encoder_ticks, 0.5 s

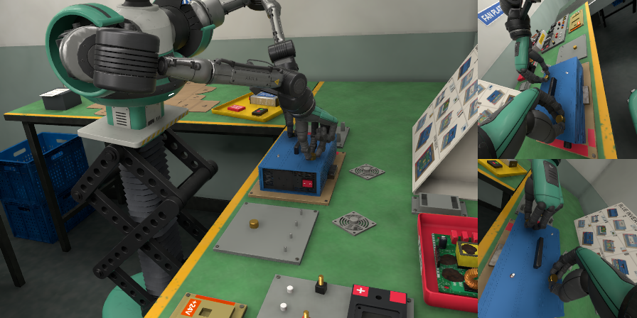R joints 104 43 -111 104 98 -36 -11, 487 -41 90, 0 -1 -100, 39 92 -1, 11, tips 16 33 124, 25 59 126, 6 58 125, -10 41 57, -22 41 52. L joints 125 56 -135 129 75 -28 19, 401 98 88, 1 2 -100, -53 85 1, 10, tips 14 -34 124, 24 -59 125, 6 -60 126, -10 -41 57, -22 -41 52. Torso joints 245. Base. Camera 681 -938 492, -36 84 -41, 93 36 -8
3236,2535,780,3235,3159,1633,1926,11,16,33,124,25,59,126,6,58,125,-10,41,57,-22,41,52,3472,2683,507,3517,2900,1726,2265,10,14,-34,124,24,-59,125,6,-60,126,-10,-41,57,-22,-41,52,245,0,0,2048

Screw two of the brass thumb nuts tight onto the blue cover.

3166,2535,869,3365,2648,1412,2728,0,16,44,121,23,52,123,6,54,123,-11,42,56,-21,41,52,3258,2679,762,3342,3392,1499,1418,0,16,-43,121,23,-53,123,6,-53,122,-10,-43,55,-22,-42,51,241,0,0,2048
